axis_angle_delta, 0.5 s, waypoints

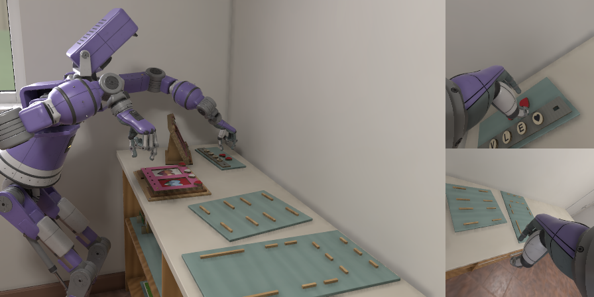R 401 -359 252, 0 0 -100, 94 -34 0, 27, tips 15 18 125, 15 76 126, 6 43 74, -10 40 66. L 642 346 77, -1 3 -100, -90 -43 0, 23, tips 15 -21 124, 15 -73 125, 6 -44 74, -10 -40 66. Base. Camera 670 -1621 661, -2 96 -29, 100 4 4

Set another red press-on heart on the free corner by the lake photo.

right position: 0.0 0.0 0.0; gripper: 2.7; thumb: 0.0 0.0 0.0; index: 0.0 0.0 0.0; middle: -0.1 0.0 0.0
left position: 1.0 2.1 0.1; rotation: -0.64 -0.31 -0.71 2.2; gripper: 2.2; thumb: 0.0 0.0 0.0; index: 0.0 0.0 0.0; middle: 0.0 0.0 0.1; ring: 0.0 0.1 -0.1
